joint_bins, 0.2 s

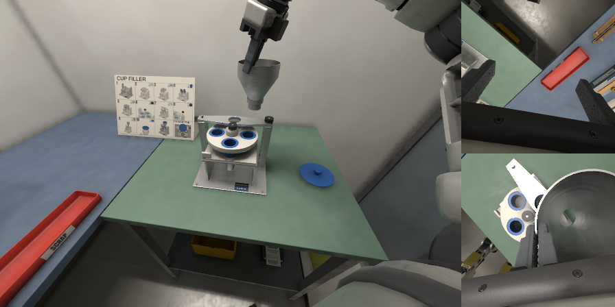R joints 128 45 -102 78 -67 90 2, 522 -242 373, 28 19 -94, 54 -84 -1, 4. L joints -14 143 63 94 -32 111 -127, 288 184 475, 0 0 -100, 0 100 0, 110. Torso joints 425. Base. Head -22 40. Camera 119 -31 458, 71 -28 -64, -37 -93 0

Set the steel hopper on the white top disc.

119 113 133 129 131 121 126 0 128 128 128 128 128 128 128 255 128 128 128 128 128 128
